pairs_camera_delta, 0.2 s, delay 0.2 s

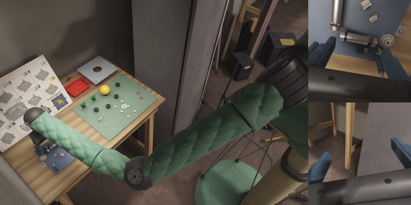R 513 122 1576, -98 -6 20, 12 -94 32, 110. L -492 192 1197, -3 62 78, -65 58 -49, 84. Base. Camera 1983, 3 -63 -78

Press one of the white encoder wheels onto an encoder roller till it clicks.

R: position x=+0 y=+0 z=+0 | L: position x=+0 y=+15 z=+18 rotation rx=+0.0 ry=+1.0 rz=+0.5 grip=-40 | base forward=+0 left=+0 turn_left=+0.0
